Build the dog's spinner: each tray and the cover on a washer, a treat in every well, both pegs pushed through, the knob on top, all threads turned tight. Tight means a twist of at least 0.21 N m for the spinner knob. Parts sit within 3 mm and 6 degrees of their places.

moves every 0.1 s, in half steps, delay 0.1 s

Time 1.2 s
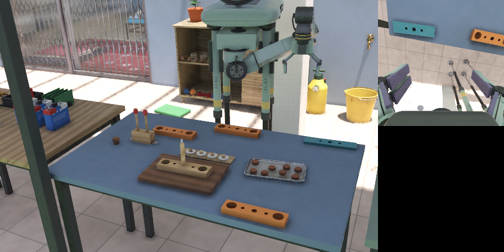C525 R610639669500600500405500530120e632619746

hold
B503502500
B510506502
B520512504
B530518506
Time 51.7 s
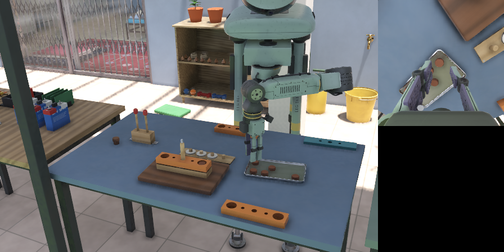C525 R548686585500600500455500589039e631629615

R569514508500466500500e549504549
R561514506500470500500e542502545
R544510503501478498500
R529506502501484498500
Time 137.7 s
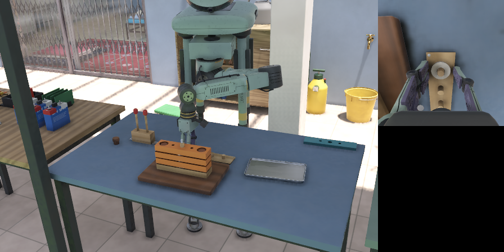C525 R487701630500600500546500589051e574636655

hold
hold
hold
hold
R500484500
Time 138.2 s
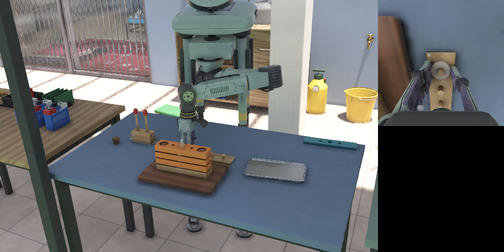C525 R487701630500600500546500589040e574636655

R500466500e501476507
R498436495
R499414486
R496404470e486462501
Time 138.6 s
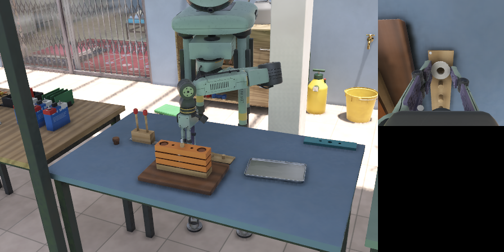C525 R487694630500600500546500589040e574632656

R493408453500498500500e475460496
R490416438e466466486
R490424426500498500500e460472481
R487434418500496500500e453476477
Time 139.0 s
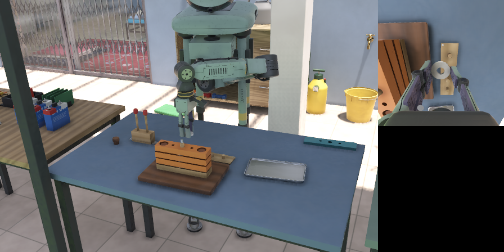C525 R486674621500600500545500589040e569624655

R487440411e446480473
R486448408498498499500e443484471
R485456406498498499500e437488468
R487480415498496499500e445500471
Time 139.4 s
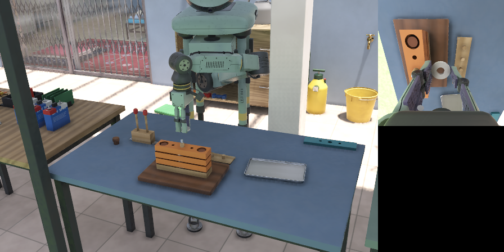C525 R483661602500600501543499590040e558620649

R489500428e454506475
R494516456e476508485
R498522478
R499516493
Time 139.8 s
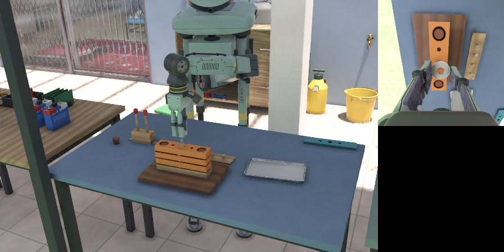C525 R481659588500600501541499591040e548620644

hold
R500502500
hold
R500502500
R500512500
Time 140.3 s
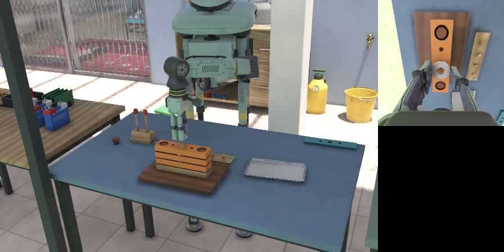C525 R481662587500600500541500591040e548621643

R501524503
R501534503
R500538500
R500534500
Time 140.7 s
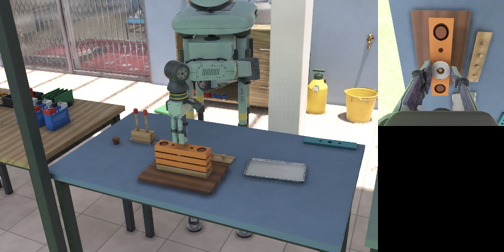C525 R481666587500600500541500591040e550624643

R500526500500500500510e506506501
hold
R500502500
hold
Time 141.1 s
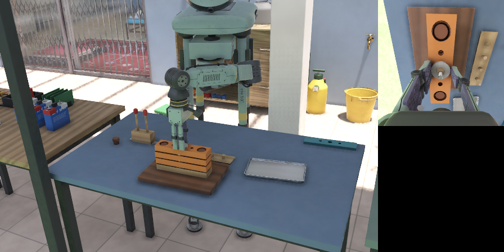C525 R481671587500600500541500591045e551626643

hold
hold
R500484500
R504464502
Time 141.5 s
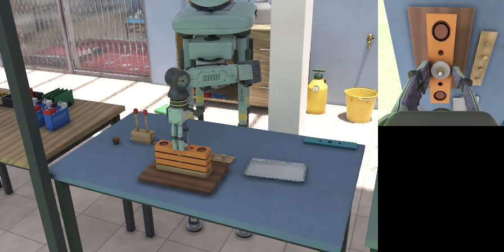C525 R481671587500600500542500591050e551626643

R519440506
R543432512e522468526
R573456521e552478537
R596486529e576494548
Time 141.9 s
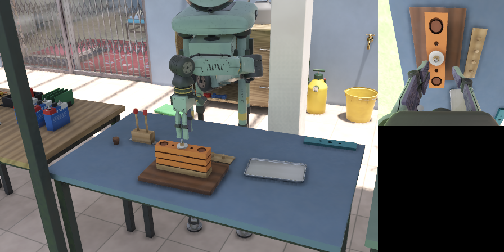C525 R487659589500600500542500591050e553621645

R607508533e587508554
R609516534e585516557
R605520532e578518558
R605524532500498500520e572520560
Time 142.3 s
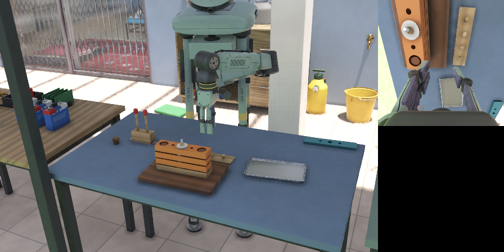C525 R510661596500600500541501591050e570622657

R605526532e570524565
R607526533503500499500e562526566
R605526532e554524563
R604524531e551524566
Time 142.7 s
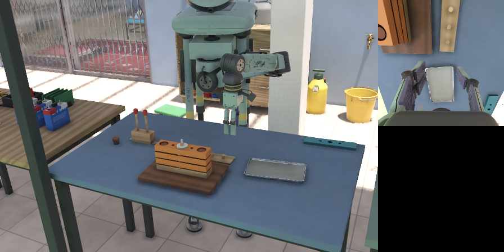C525 R533666603500600500541500591070e585627671

R605526532e546520570
R607526533e538498582
R604526531e531494578
R607524533e529508573
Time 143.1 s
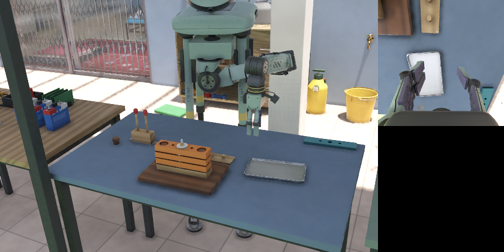C525 R556672610500600500541500591070e595630686

R605524532e527522564
R608526531e523526562
R605526532e519524558
R607526533e515524551
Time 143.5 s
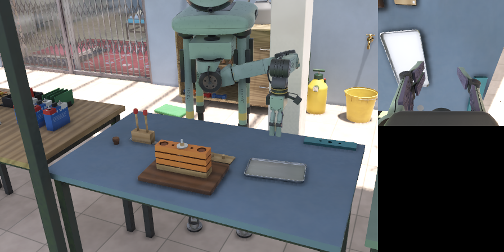C525 R578677617500600500541500591070e601633701

R607526533e513524548
R608526531e509518546
R606526530e507516538
R605526532e506520531
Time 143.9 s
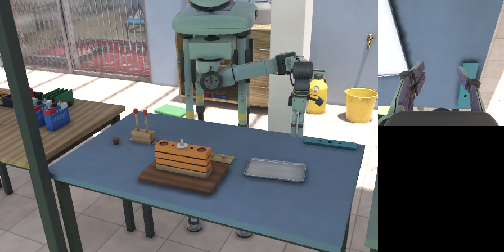C525 R601682624499600500541500591070e604638711

R605526532e504518530
R602524530e503514520
R596522529e502512513
R584520525e501508512
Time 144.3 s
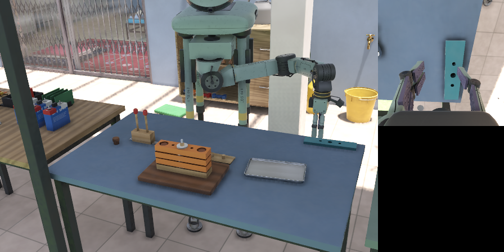C525 R623688630499600500541500591070e605642717

R560514519
R535508510
R516504504
hold
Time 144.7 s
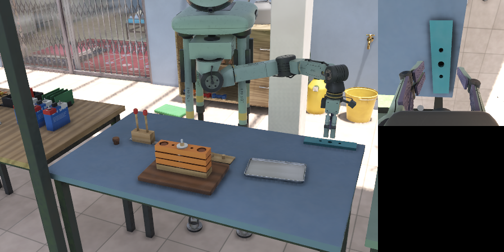C525 R635691634499600500541500591070e605644718

hold
hold
R499512497
R499526497
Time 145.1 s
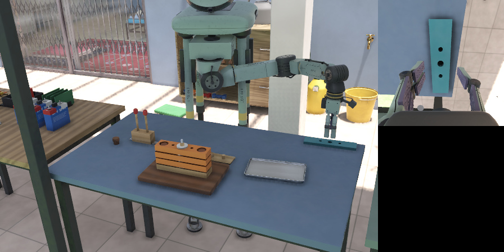C525 R635691634500600500541500591070e605644718

R498542499500498500500
R498548499
R500542500
R500528500
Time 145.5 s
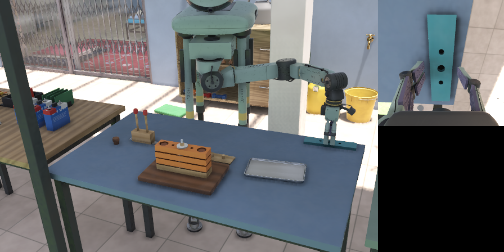C525 R635699633500600500540500592070e606648718

R500512500
hold
hold
R500500500500500500475
hold
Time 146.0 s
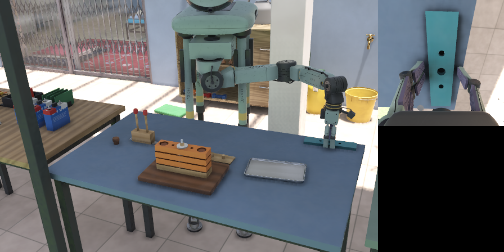C525 R635702633500600500540500592070e606650718

hold
hold
hold
hold
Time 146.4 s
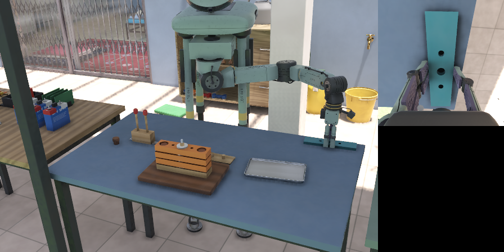C525 R635702634500600500540500592052e606650718

hold
hold
R498484499500500500504e499486497
R495466497e497476501
R475444491e496470498
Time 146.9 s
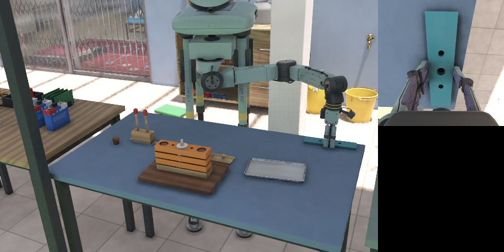C525 R635701633500600500540500592052e606649718

R451432485e496466495
R427434479e495464493
R416446475e495472488
R406458472e496480482
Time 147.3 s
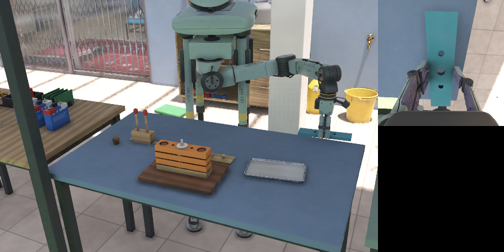C525 R625688631501600500540500592052e605642717

R403464470e495482479
R401470469499502502500e495480472
R401472469e494482469
R401474469e492480464
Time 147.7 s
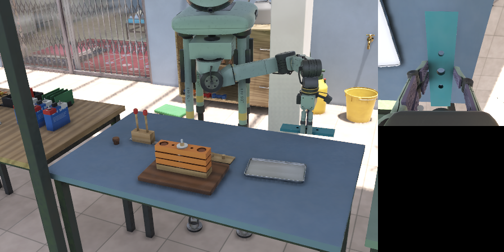C525 R605680624501600500541500591052e604638713

R398476470e490480456
R399476468e487480452
R399476468e485478449
R401476469e482480445
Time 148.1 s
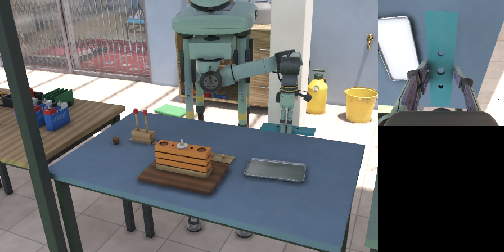C525 R583675618501600500541500591052e602633704

R398476470e479478443
R398476470e475476441
R400476471e470474438
R401476469e466478436
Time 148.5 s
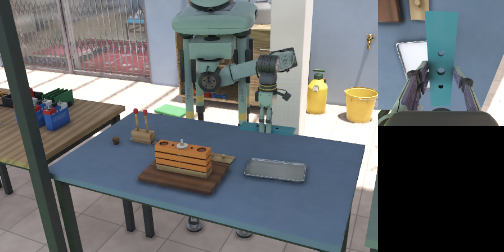C525 R562670611501600500541500591052e597628692

R401476469e462476436
R401476469500502500500e457476436
R400476471e454476439
R398476470e447478437
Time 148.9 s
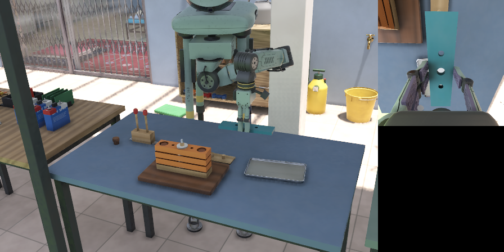C525 R540665605501600500541500591052e589623679

R398476470499500502500e443478437
R399476468e439480440
R403476470e436482442
R400480471e430484444
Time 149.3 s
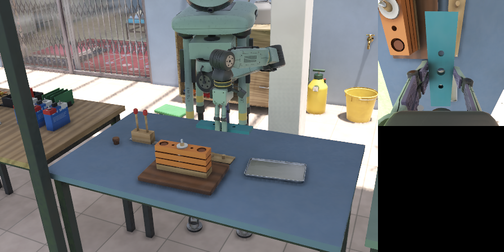C525 R519660598500600500542500591052e576618665

R398482470e427486447
R399486468e424490447
R401494469499502502500e422496451
R412508473e432502458
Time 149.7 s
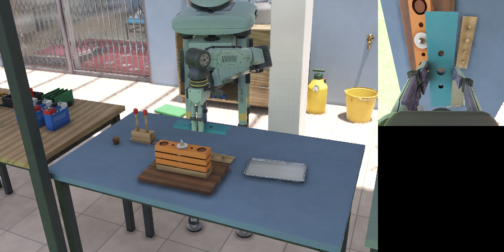C525 R497656592500600500542499591052e560615653

R430520478
R456524485
R481524494
R496514500
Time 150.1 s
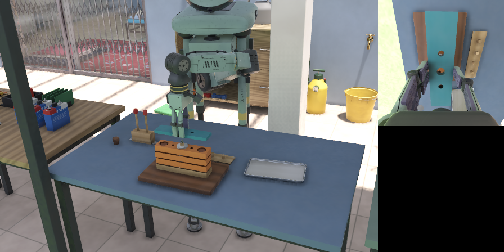C525 R481659587500600500542500591052e548617645

hold
hold
R501510498
R501520498
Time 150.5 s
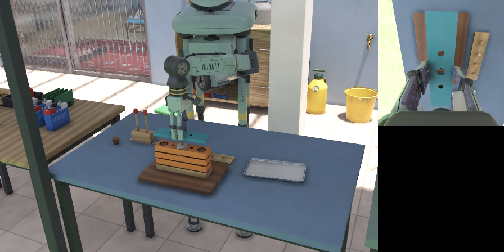C525 R481661587500600500542500591052e548618645

R500530500
R500534500e505510498
R500530500
R500520500500500500512
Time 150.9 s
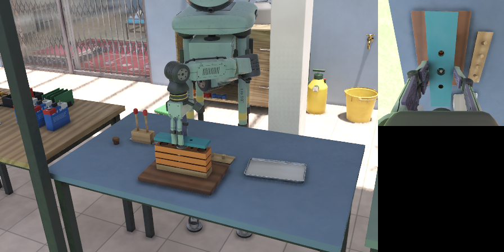C525 R481667587500600500542500591052e549620644

R502510501
hold
hold
hold
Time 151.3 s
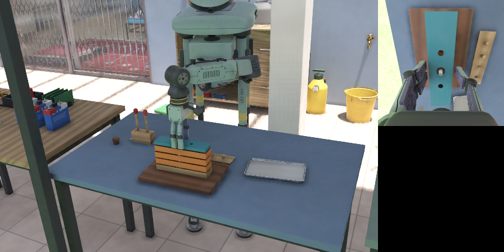C525 R481669587500600500542500591064e550621644

hold
R500484500
R499464502
R493436512e486466509
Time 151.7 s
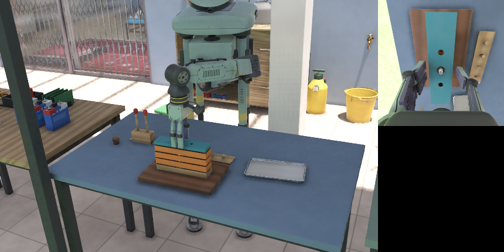C525 R481667587500600500542500591064e550621644

R483418527e483456514
R468428555e490472510
R456452581e496492503
R451476591e500494504
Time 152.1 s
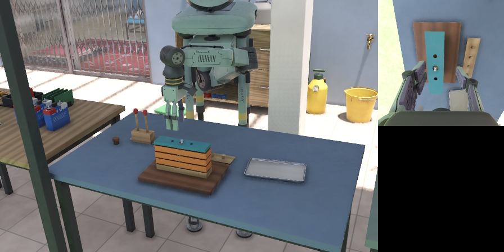C525 R476652596500600500542500591064e548614647

R448490597500502500500e496486507
R447502599e493500496
R445508598502502501470e488516484
R444514599e481510485
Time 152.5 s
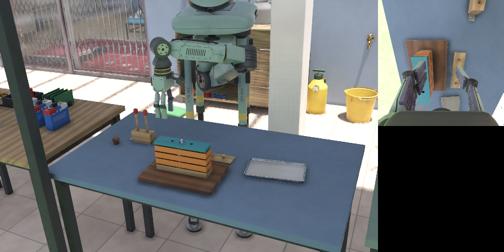C525 R465650616500600499543501590064e547613647

R445516602503502499500e476496494
R445516602e466504486
R446516600e458516477
R445518598502502501500e453506482
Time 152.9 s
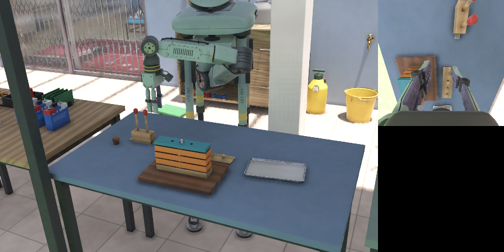C525 R454653638500600499544500590039e542614645

R446516596e449508481
R451514591e442516478
R459512576
R471510555502502501500
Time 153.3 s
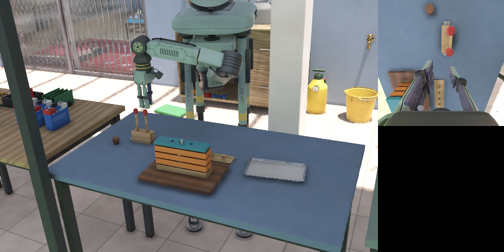C525 R443656657500600499545500589034e531616641

R482506533
R491502516
hold
hold
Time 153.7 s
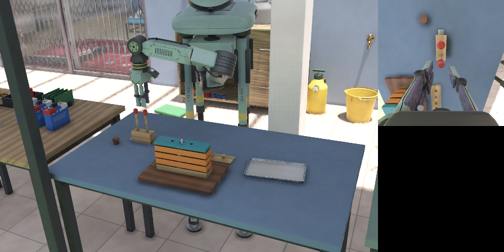C525 R440657663500600500546500589034e525615640

hold
R501512498
R501526498
R500540500
R500546500
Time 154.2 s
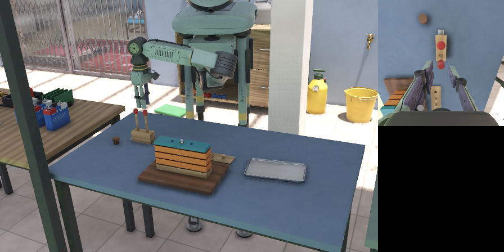C525 R440660663500600500546500589034e525616639

R498538499e503512495
R500526500e503504499
R500512500
hold
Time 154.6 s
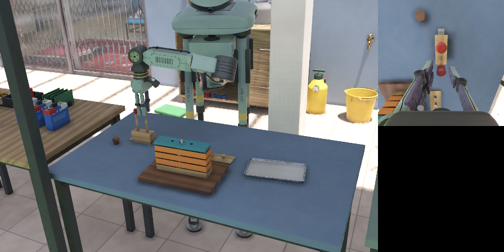C525 R440668663500600500546500589034e526619638

hold
hold
R500500500500500500479
hold
hold
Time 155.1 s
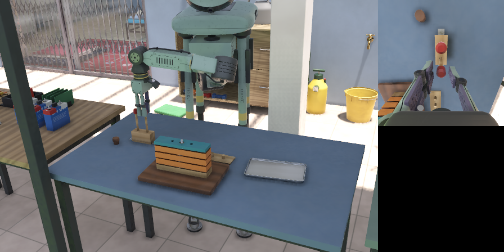C525 R440668663500600500546500589032e526619638

hold
hold
hold
hold
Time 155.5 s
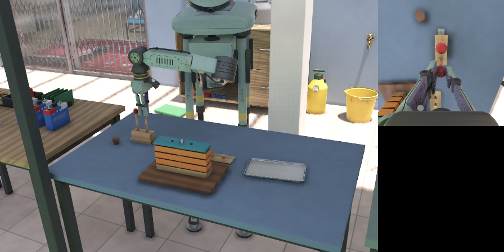C525 R440669663500600500546500589019e526619638

hold
R500484500
R500464500
R500436500
R503414495e498464517
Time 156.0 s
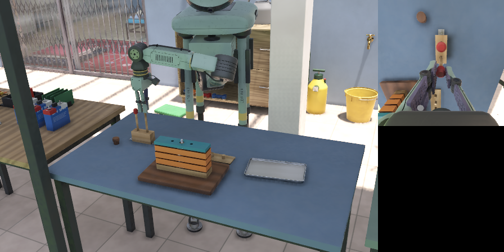C525 R440663663500600500545500589019e526618639

R513404480e507464520
R523410462e517474516
R534422441e526486512
R543438428501498498500e532494508
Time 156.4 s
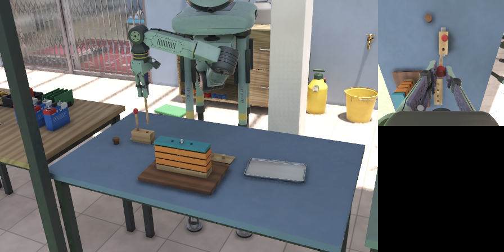C525 R443644657499600500546500589019e527612642

R548452419e534502505
R552460412498498499500e534506505
R553468410e530508503
R553474410e530502507
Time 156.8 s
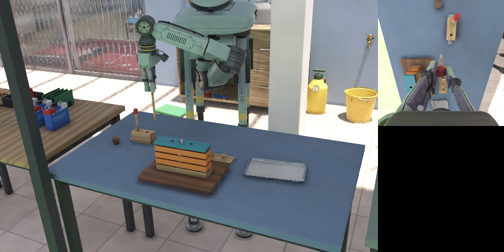C525 R453634640500600501544500590019e534612643

R554476409e530488516
R556480410498498499500e527478521
R554480409e521476520
R554480409e513476518
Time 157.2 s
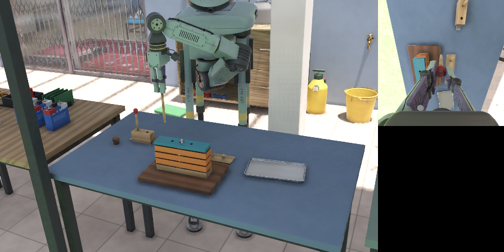C525 R465629621500600501544499590019e540610646

R555482407e505478516
R556486405498498499500e496482512
R556492405e490488506
R553500410e485494499
